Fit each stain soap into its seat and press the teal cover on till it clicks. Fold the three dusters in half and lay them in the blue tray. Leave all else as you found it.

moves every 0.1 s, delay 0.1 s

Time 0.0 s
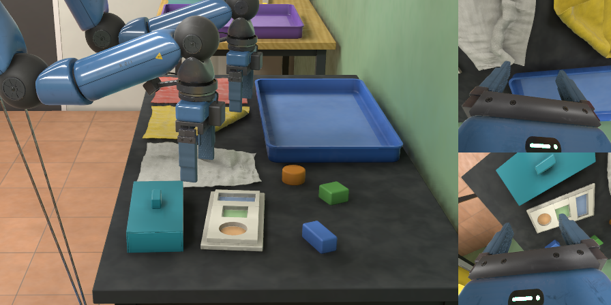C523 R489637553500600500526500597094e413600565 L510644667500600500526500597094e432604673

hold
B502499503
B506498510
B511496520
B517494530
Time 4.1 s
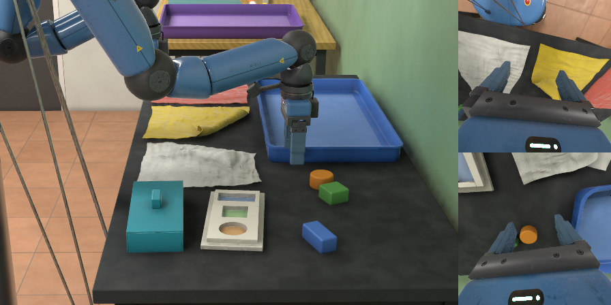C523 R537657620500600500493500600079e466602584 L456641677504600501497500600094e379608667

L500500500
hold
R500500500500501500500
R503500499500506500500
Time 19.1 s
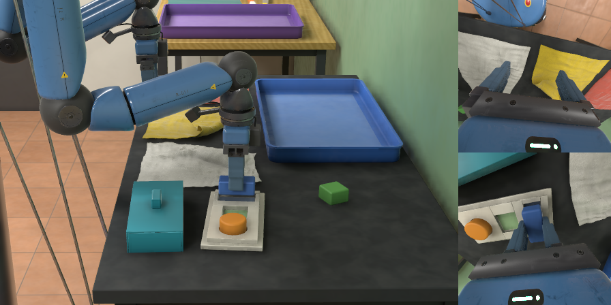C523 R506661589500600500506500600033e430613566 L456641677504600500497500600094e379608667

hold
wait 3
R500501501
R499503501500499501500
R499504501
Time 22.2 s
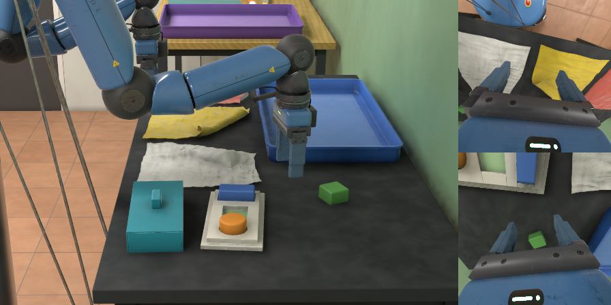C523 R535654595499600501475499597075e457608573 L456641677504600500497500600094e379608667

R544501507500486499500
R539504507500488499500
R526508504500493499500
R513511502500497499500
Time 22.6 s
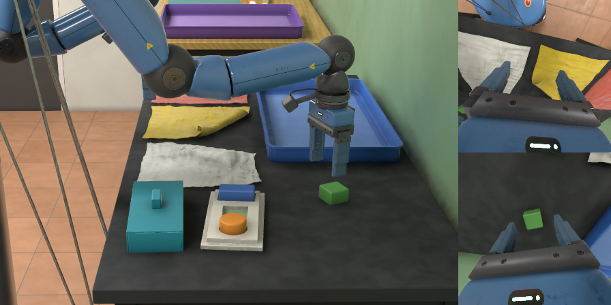C523 R554655597499600500457499590075e475599577 L456641677504600500497500600094e379608667

R504508501
hold
R499500500500500500500
hold
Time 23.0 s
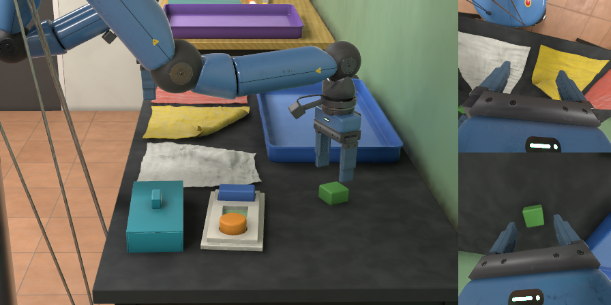C523 R556658598500600500456500590075e478597578 L456641677504600500497500600094e379608667

hold
R500507500
R500514499
R500518499
R500519499
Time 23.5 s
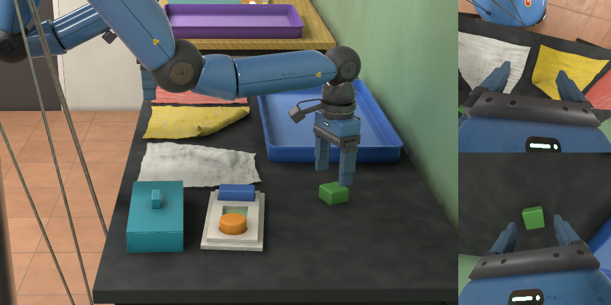C523 R556661598500600500455500590075e479596578 L456641677504600500497500600094e379608667

R500517500500499499500
R500513500
R500507500
hold
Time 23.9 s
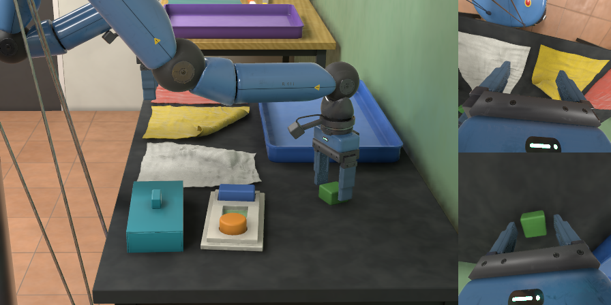C523 R556669597500600500455500589075e479596578 L456641677504600500497500600094e379608667

hold
hold
R500500500500500500462
hold
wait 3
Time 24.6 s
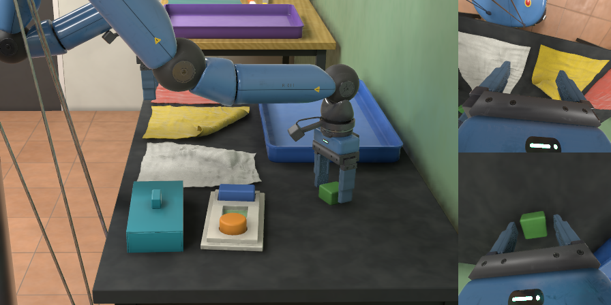C523 R556669597500600500455500589067e479596578 L456641677504600500497500600094e379608667

hold
hold
hold
hold
R500499500500500500490
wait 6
R498491499500501500500
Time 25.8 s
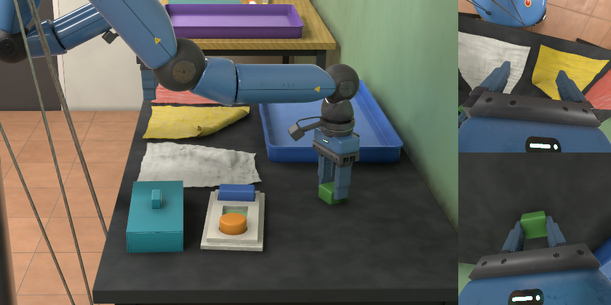C523 R556669597500600500455500589045e479596578 L456641677504600500497500600094e379608667

R495482497
R488473494500503500500
R480468491500505501500
R471472487500508501500
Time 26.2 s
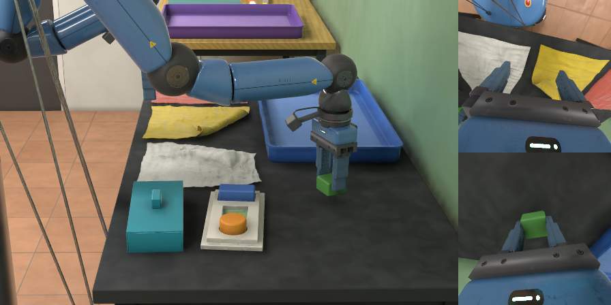C523 R552660596501600500458500591045e473600576 L456641677504600500497500600094e379608667

R463481483499511501500
R458491480499513501500
R457497479500514500500
R456500479500514500500
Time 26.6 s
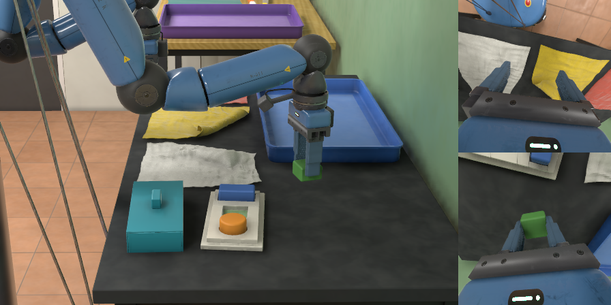C523 R538653589500600500471500596045e461606572 L456641677504600500497500600094e379608667

R456501479500514501500
R457501480500514501500
R458503480500513500500
R462510482500511500500
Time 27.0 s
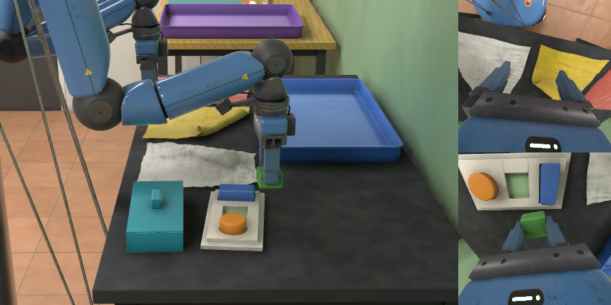C523 R519653580500600500492500600045e442611567 L456641677504600500497500600094e379608667

R469516486500509501500
R481518491499505501500
R491515496
R497509499
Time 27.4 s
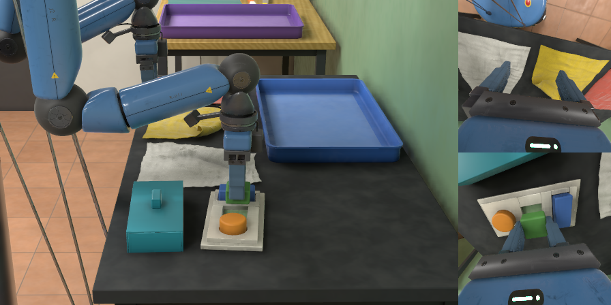C523 R505660574500600500506500600045e427613565 L456641677504600500497500600094e379608667

hold
hold
hold
hold
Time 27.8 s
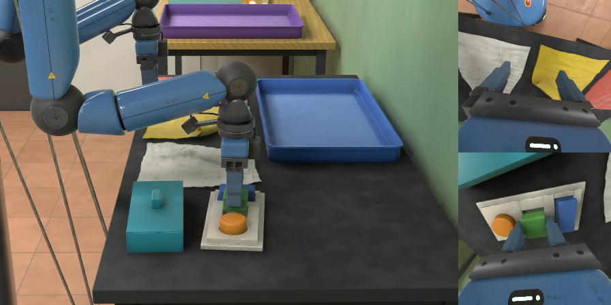C523 R505661574500600499506501600045e427613565 L456641677504600500497500600094e379608667

hold
hold
R500501500
R500503500501501499500
R500504500
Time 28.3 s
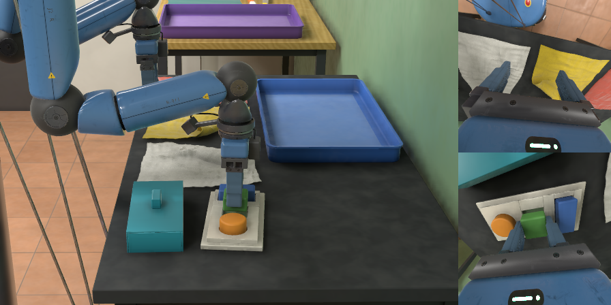C523 R505661574500600500506500600045e427613565 L456641677504600500497500600094e379608667

R499505500
R499505500
R500504500
R500504500
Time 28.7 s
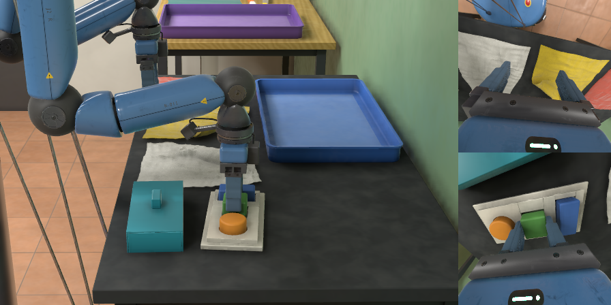C523 R505664573501600500506500600045e426613565 L456641677504600500497500600094e379608667

R500504500
R500504500
R500504500
R500503500
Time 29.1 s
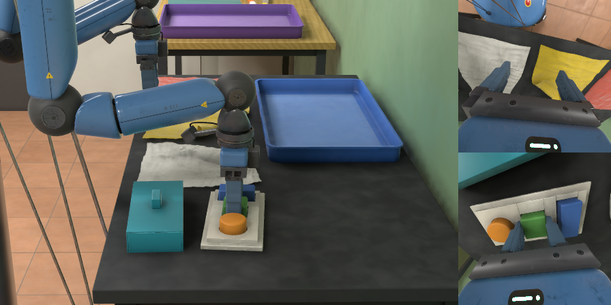C523 R505666573500600500506500600045e426613565 L456641677504600500497500600094e379608667

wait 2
R500501500500500500516
R500500500
hold
R499498500
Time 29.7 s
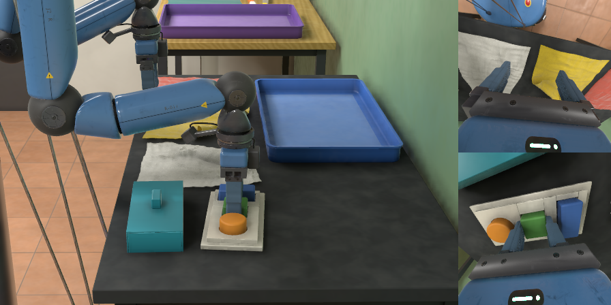C523 R505666573501600500506500600045e426613565 L456641677504600500497500600094e379608667

R497491500
R495483499
R489473498500499500500
R481467498500498501500
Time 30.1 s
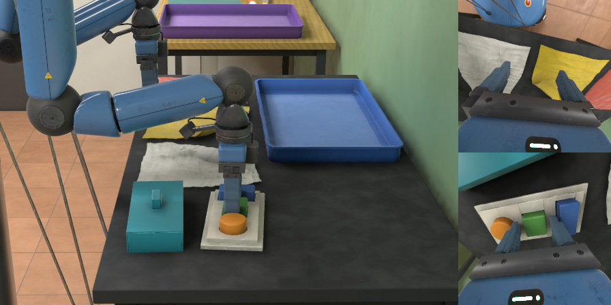C523 R504662573501600500506500600061e425613565 L456641677504600500497500600094e379608667

R470471497500497501500
R461479495500496501500
R455488494500496500500
R453495495500496500500
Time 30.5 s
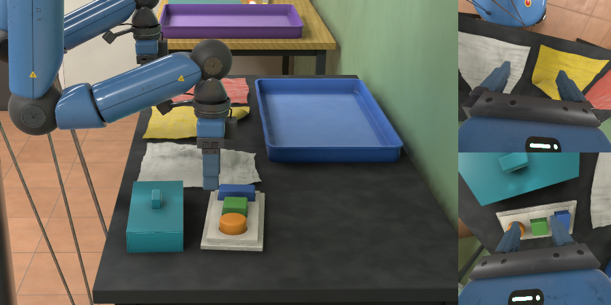C523 R492650572500600500502500600061e415612564 L456641677504600500497500600094e379608667

R456499495500496500500
R461500495500496501500
R472503497500497501500
R483505498500498500500
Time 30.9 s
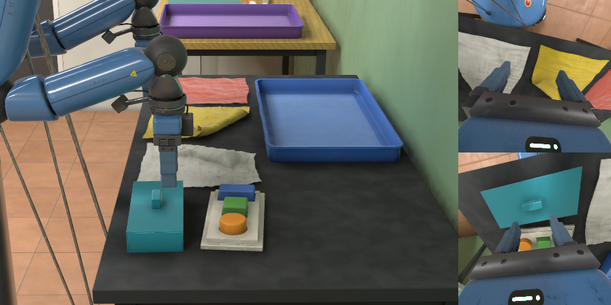C523 R473649569500600500496500600061e395606562 L456641677504600500497500600094e379608667

R492504499
hold
hold
hold
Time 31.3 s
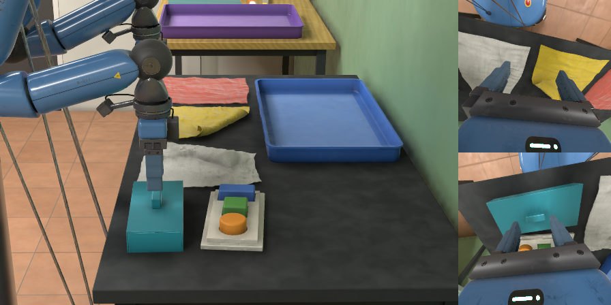C523 R468650569500600500494500600061e389604562 L456641677504600500497500600094e379608667

hold
R500507500500500500511
R500514501
R500517501
R500518501
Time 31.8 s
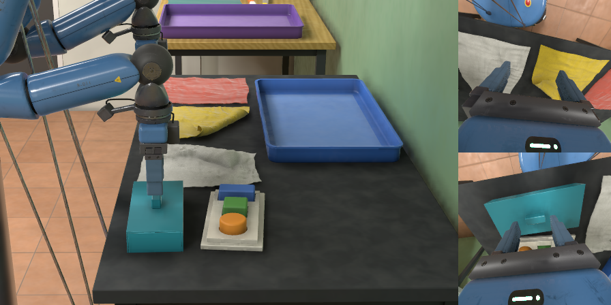C523 R468653569500600500494500600069e389604561 L456641677504600500497500600094e379608667

R500517501
R500513501
R500507500
hold
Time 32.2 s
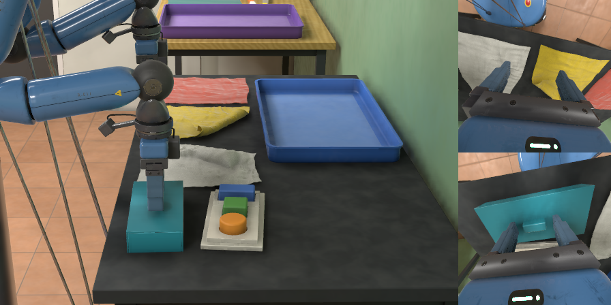C523 R468660570500600500494500600072e389603561 L456641677504600500497500600094e379608667

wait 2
R500499500500500500460
R500500500500500500460
R500500500500500500460
hold
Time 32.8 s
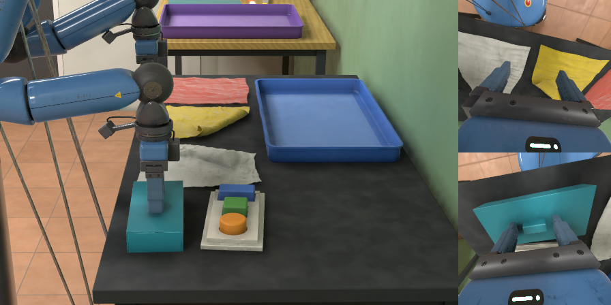C523 R468661570500600500494500600071e389603561 L456641677504600500497500600094e379608667

R500499500500500500464
hold
R500500500
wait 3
R502492500
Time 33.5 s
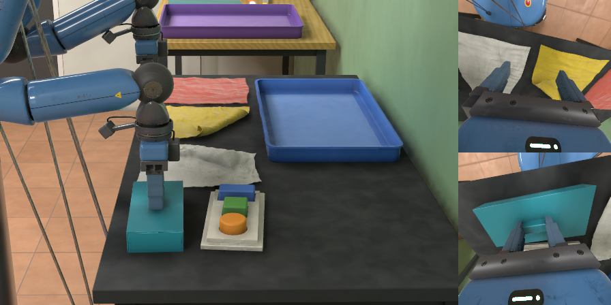C523 R468661570500600500494500600043e389603561 L456641677504600500497500600094e379608667

R506483501
R514475501500501500500
R523471502499502501500
R533475502499503501500
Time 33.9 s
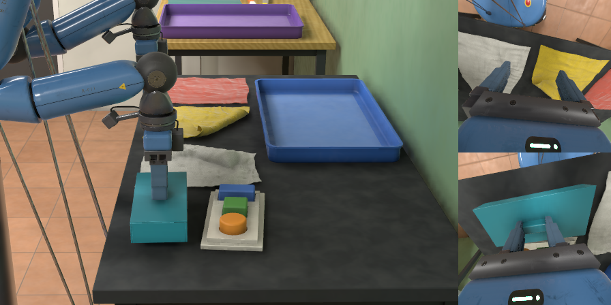C523 R471654570500600500495500600043e392605561 L456641677504600500497500600094e379608667

R541482502500503500500
R545491502501504499500
R545497503500504498500
R542499503500504498500
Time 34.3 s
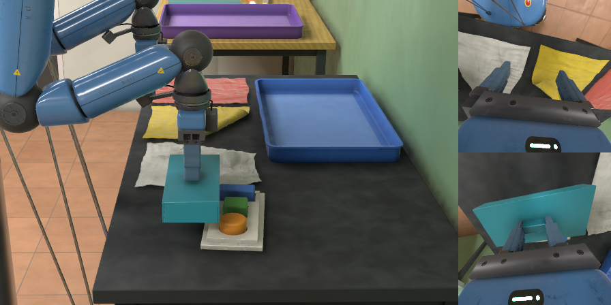C523 R490646571500600500501500600043e417612564 L456641677504600500497500600094e379608667

R537500503500504499500
R526503501500503500500
R514506501500501501500
R506504500
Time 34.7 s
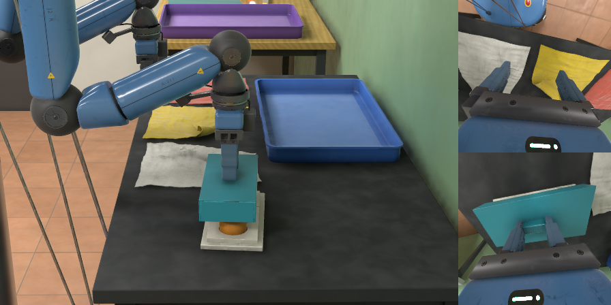C523 R504647572501600500505500600043e427613565 L456641677504600500497500600094e379608667

hold
hold
hold
hold
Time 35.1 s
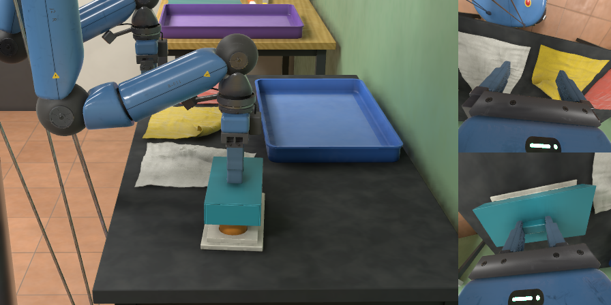C523 R505648572500600500506500600043e429613565 L456641677504600500497500600094e379608667

hold
hold
R500506501
R499512501500501501500
R499512500
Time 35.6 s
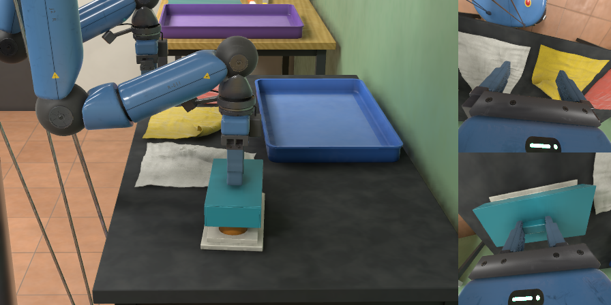C523 R505651572499600500506500600043e429613565 L456641677504600500497500600094e379608667

R500510500
R500506500
hold
hold
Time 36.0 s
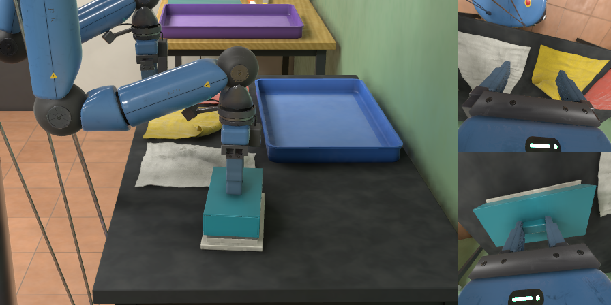C523 R505654572499600500506500600043e428613565 L456641677504600500497500600094e379608667

hold
R500501500500499499500
R500502500
R499503500
R500504500
R500505500
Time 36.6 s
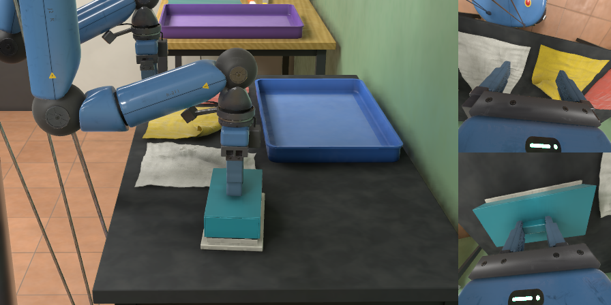C523 R505655572500600500506500600043e427613565 L456641677504600500497500600094e379608667

R500504500
R500504500
R500504500
R500505500
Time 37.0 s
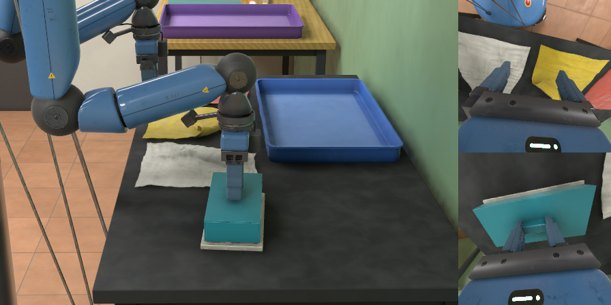C523 R505657572500600500506500600043e427613565 L456641677504600500497500600094e379608667

R499505500
R500499500
R500499500500500500500
R500500500
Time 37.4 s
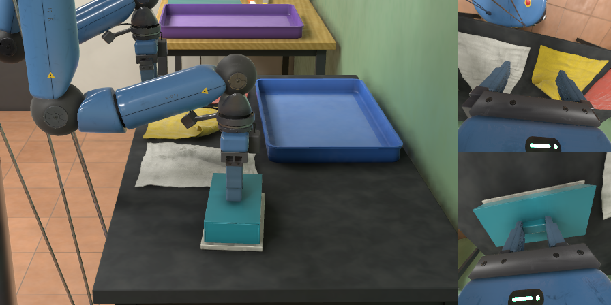C523 R505657572500600500506500600043e427613565 L456641677504600500497500600094e379608667

hold
hold
hold
R500501500
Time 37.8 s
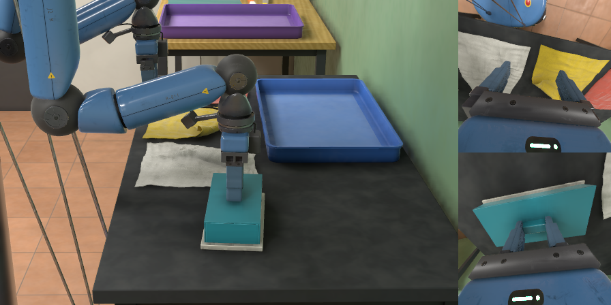C523 R505658572500600500506500600043e427613565 L456641677504600500497500600094e379608667

R500503500
R499506500
R499509500
R499512500
R499513500
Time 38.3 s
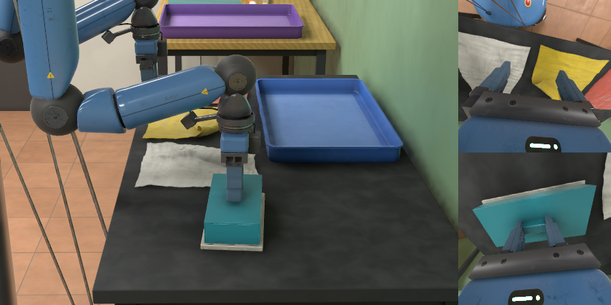C523 R505658572500600500506500600043e427612565 L456641677504600500497500600094e379608667

R499515500
hold
hold
R499510500500500500520 L504500496500497500460
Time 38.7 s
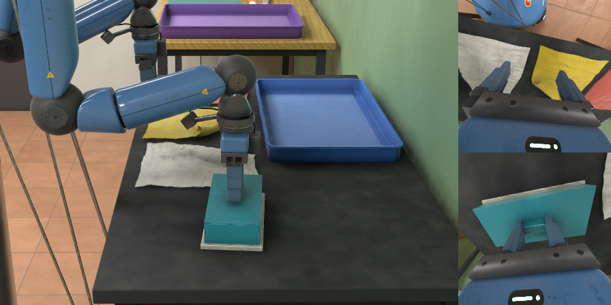C523 R505658572500600500506500600043e427612565 L456641677505600500497500600094e379608667

R499505500 L505500493500493500460
R499504500 L506500489500490501460
L506501486500486501500
L507501483500482499500
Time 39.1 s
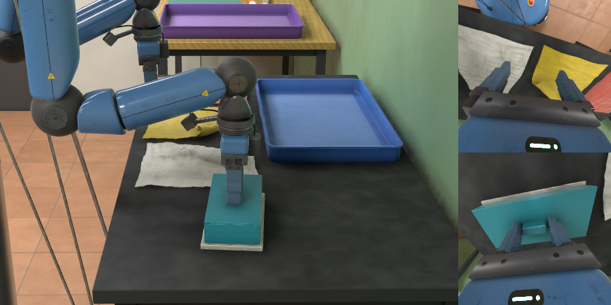C523 R505659572500600500505500600063e427613565 L457641674504600501488500599094e380609669

R499498500 L508502479499480498460
R499490500 L509502477499478499472
R500480500500499499500 L509502477499477500500
R498473503500491497500 L510502476498476499500
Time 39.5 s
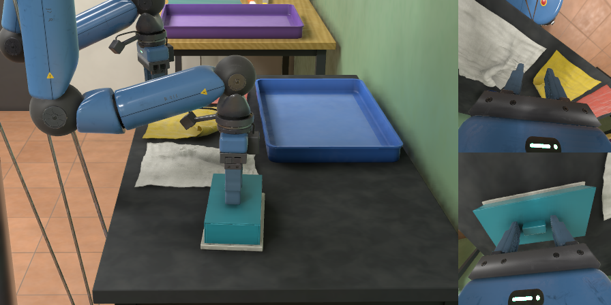C523 R505656572500600500505500600063e427613565 L461642664505600502455500589038e385610675

R494472506500482496500 L510503476497476499500
R488482509500473498500 L509502476498476499500
R485494511499467500500 L509502476498476500500
R485500511499465500500 L509502476497476499500
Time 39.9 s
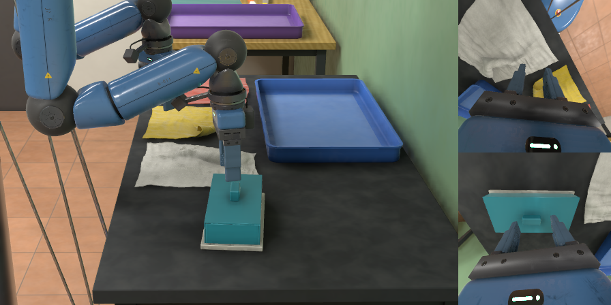C523 R502647574504600501480500598063e424612565 L465643655505600501429503570038e390611676

R485501511499465500500 L509502476497477499500
R485500512499465501500 L510502476497477500500
R484500511499465502500 L510502477497476500500
R484500511499465501500 L509502477497476500500
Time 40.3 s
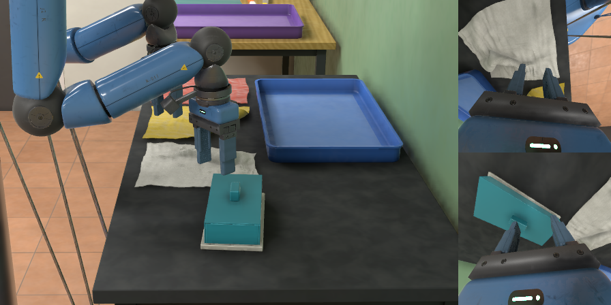C523 R495647579503600501433502574063e419612563 L469644644505600499409505541038e397612675

R484500511499465500500 L509502476498477501500
R484500511499465500500 L508502477499478502500
R485500511500466500500 L507502480499479502500
R486500510500468500500 L507502483499482501500
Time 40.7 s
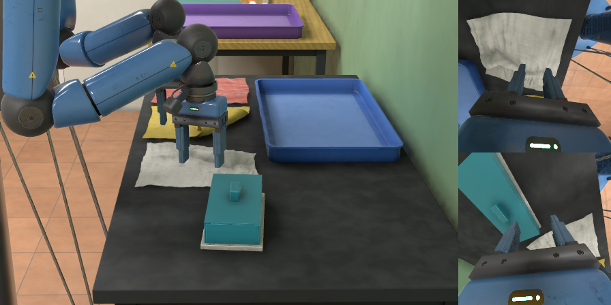C523 R488647584502600500404502529063e414611561 L473645634504600499400504507038e405613672

R488500509499472500500 L506501486499486501500
R491500507500479500500 L504501490499490500500
R494500505500487500500 L502500494499494500500
R497500502500494500500 L501500497499497500500
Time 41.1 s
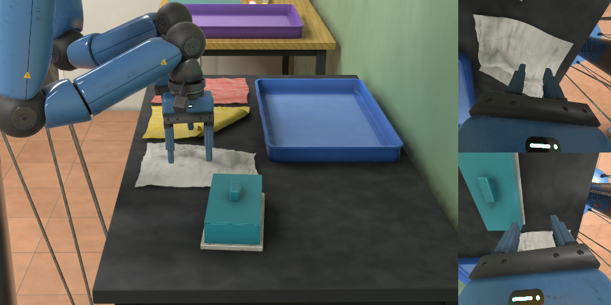C523 R483647588502600501401502487063e411611558 L476646628503600498401503484038e410613669

hold
R500500500
hold
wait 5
B501503498
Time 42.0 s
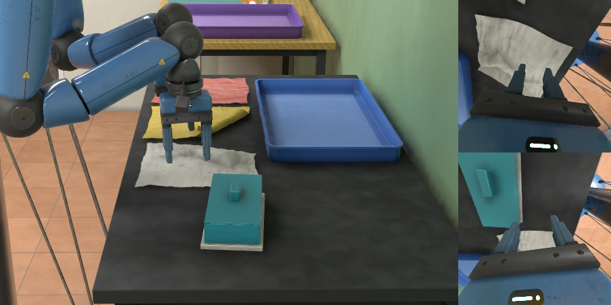C523 R482647589502600501402502482063e411611558 L476646627503600498402503482038e410613669

B505513492
B510527484
R501500503 B515540477
B518549472
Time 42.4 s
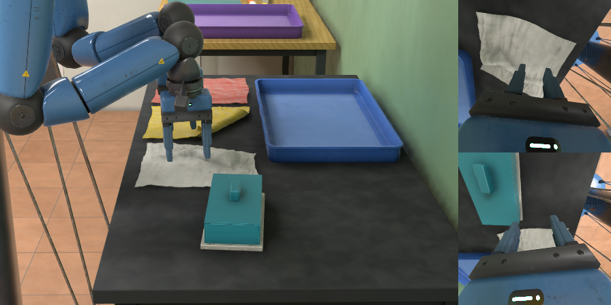C523 R482647593502600501401503485063e410611563 L477645631503600498401503485038e413613674

B520554470
B521553470
B519548471
B516540475
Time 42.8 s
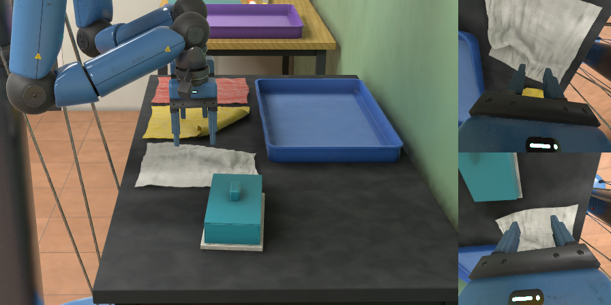C523 R486647614502600500400502495063e411611592 L485646652503600497400502495038e425613702

B511530482
B506516490
hold
hold
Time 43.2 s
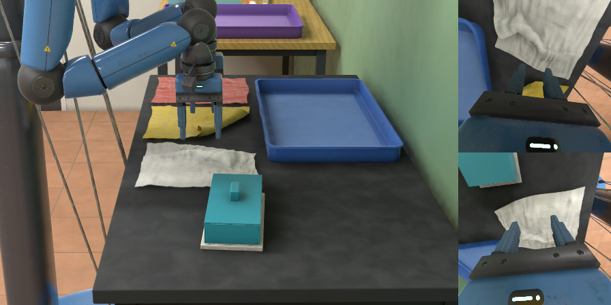C523 R487647619502600500400502499063e411611600 L488646658502600497400502499038e430613710

hold
R500500499
hold
hold
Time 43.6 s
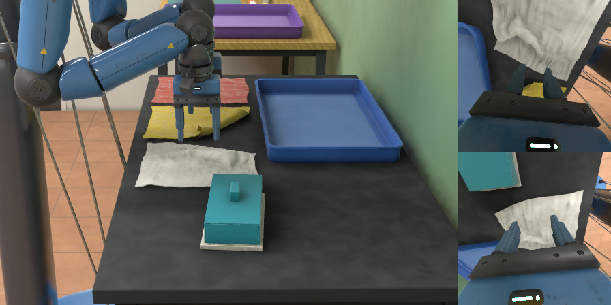C523 R487647617502600501400503499063e411611600 L487646656503600497400503499038e430613709

hold
hold
hold
hold
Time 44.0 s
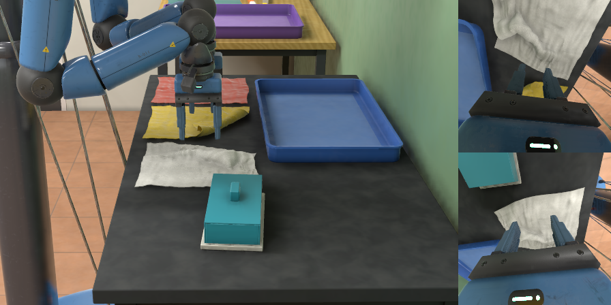C523 R487647619502600500400502499063e411611600 L487646657503600497400502499038e430613710

R500508500500500500475 L499508501
R500518502500500501500 L499518503501500501500
R499528503 L498530505
R498536502500499501500 L497537505501499501500
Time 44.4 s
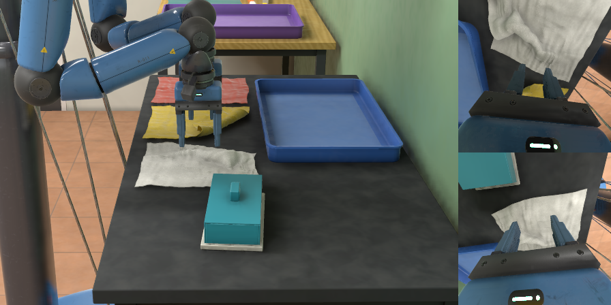C523 R487654619501600500400501499063e410610599 L487653658502600498400502499038e428613711

R498538501500499501500 L497539504502499501500
R499534501 L498536503
R500526500500500500500 L499528501
R500517500 L500518501500500500500
